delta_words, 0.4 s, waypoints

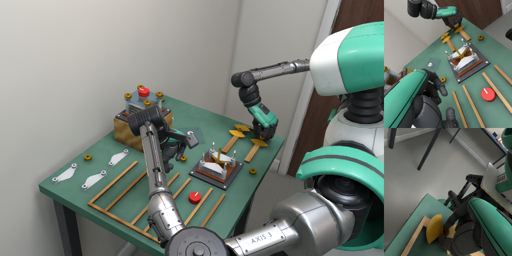R 297 691 963, -1 100 -1, 87 1 -49, 3, tips 15 33 124, 16 59 125, 6 44 72, -10 40 63, -21 40 57. L -1 608 696, 1 100 0, -46 0 -89, 13, tips 18 -27 106, 17 -67 108, 7 -43 74, -10 -40 66, -22 -39 59. Base. Camera 709, 5 57 82, 100 -8 0

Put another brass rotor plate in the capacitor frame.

R right 1 up 21 close 3t501512497i502488496m500500495r500500495l501501497 L right 0 open 1t500500500i500500500m500500500r500500500l500500500 B500500500
